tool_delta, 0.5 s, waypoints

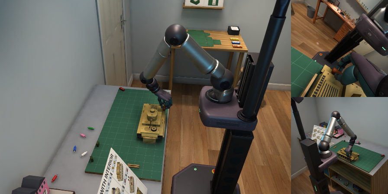R 121 909 1181, 1 100 0, 99 -1 -15, 10, tips 15 32 124, 23 57 126, 6 57 125, -10 43 55, -22 41 51. Base. Camera 1010, 0 58 82, 100 0 0

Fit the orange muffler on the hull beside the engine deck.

R500500509500500501490t501514496i499493498m499492496r500500500l500500500 B500500500
